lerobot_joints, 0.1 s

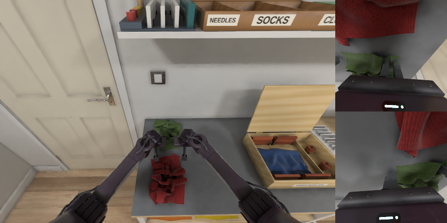R joints 31 9 -36 62 -21 -59 54, 634 -90 823, 42 0 -91, 0 100 0, 0. L joints 29 3 -33 59 -9 -60 41, 633 62 817, 42 -1 -91, -1 100 -1, 11. Torso joints 829. Base. Head 0 42. Camera 140 -1 1547, 74 0 -67, 0 -100 0
{"right_j1.pos": 30.6, "right_j2.pos": 9.0, "right_j3.pos": -36.4, "right_j4.pos": 61.9, "right_j5.pos": -20.8, "right_j6.pos": -59.1, "right_j7.pos": 54.3, "right_grip.pos": 0, "left_j1.pos": 28.5, "left_j2.pos": 2.7, "left_j3.pos": -33.4, "left_j4.pos": 59.5, "left_j5.pos": -8.7, "left_j6.pos": -60.2, "left_j7.pos": 41.4, "left_grip.pos": 10, "t1.pos": 829.3, "forward.pos": 0.0, "left.pos": 0.0, "turn_left.pos": 0.0, "pan.pos": -0.1, "tilt.pos": 42.0}

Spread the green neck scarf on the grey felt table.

{"right_j1.pos": 30.6, "right_j2.pos": 9.0, "right_j3.pos": -36.3, "right_j4.pos": 61.8, "right_j5.pos": -20.8, "right_j6.pos": -59.1, "right_j7.pos": 54.3, "right_grip.pos": 0, "left_j1.pos": 28.7, "left_j2.pos": 2.7, "left_j3.pos": -34.0, "left_j4.pos": 59.0, "left_j5.pos": -8.2, "left_j6.pos": -60.1, "left_j7.pos": 41.3, "left_grip.pos": 6, "t1.pos": 829.2, "forward.pos": 0.0, "left.pos": -0.2, "turn_left.pos": 0.0, "pan.pos": 0.0, "tilt.pos": 42.1}
